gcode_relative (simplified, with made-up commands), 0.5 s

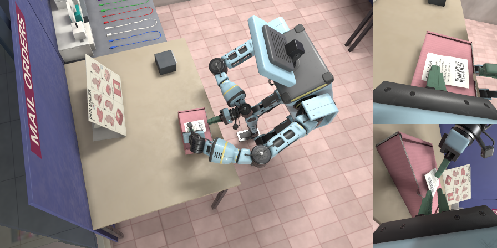R 513 48 114, 93 -11 -34, 34 -4 94, 14. L 629 55 93, -7 -72 -70, -99 11 -1, 0. Base. Camera 901 709 1682, -15 -40 -91, -95 30 3

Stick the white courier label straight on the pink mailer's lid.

T1 G91 G1 X-25.9 Y-70.2 Z5.9
T2 G91 G1 X-15.9 Y2.5 Z12.0
